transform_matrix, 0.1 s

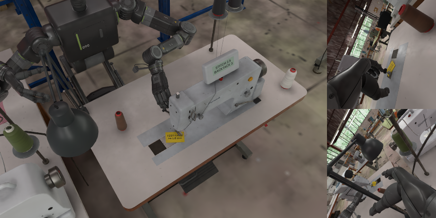R 369 -284 323, 28 94 -22, 89 -34 -31, 96, tips 15 -12 123, 21 106 124, 4 106 125, -13 107 122, -28 104 102. L 552 133 94, 49 20 -85, -72 64 -27, 50, tips 15 -15 124, 21 -80 126, 4 -80 125, -12 -80 122, -28 -82 109. Camera 1186 -259 1051, -51 30 -80, 55 84 -3
right matrix: 0.362 0.889 0.280 0.369 0.106 -0.337 0.935 -0.284 0.926 -0.309 -0.216 0.323; gripper: 0.096; thumb: 0.015 -0.012 0.123; index: 0.021 0.106 0.124; middle: 0.004 0.106 0.125; ring: -0.013 0.107 0.122; little: -0.028 0.104 0.102
left matrix: -0.487 -0.722 0.492 0.552 -0.744 0.638 0.198 0.133 -0.456 -0.269 -0.848 0.094; gripper: 0.050; thumb: 0.015 -0.015 0.124; index: 0.021 -0.080 0.126; middle: 0.004 -0.080 0.125; ring: -0.012 -0.080 0.122; little: -0.028 -0.082 0.109

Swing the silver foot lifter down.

right matrix: 0.362 0.889 0.280 0.369 0.106 -0.337 0.936 -0.284 0.926 -0.309 -0.216 0.323
left matrix: -0.488 -0.721 0.492 0.556 -0.744 0.638 0.198 0.132 -0.457 -0.270 -0.848 0.081; thumb: 0.015 -0.015 0.125; index: 0.021 -0.079 0.126; ring: -0.012 -0.079 0.122; little: -0.028 -0.081 0.109
